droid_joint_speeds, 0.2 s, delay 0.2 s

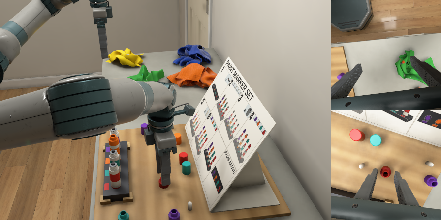R joints 115 29 -125 104 -72 64 58, 593 -159 51, 0 0 -100, 11 -99 0, 44. L joints 116 68 -87 117 -68 109 -127, 456 396 244, 0 0 -100, 0 100 0, 128. Torso joints 582. Camera 496 -974 746, 12 86 -50, 99 -16 -4

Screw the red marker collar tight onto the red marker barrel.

[-0.01, 0.00, -0.01, 0.00, -0.01, -0.01, 0.00, 0.66, 0.00, 0.00, 0.00, 0.00, 0.00, 0.00, 0.00, 0.00, 0.000]
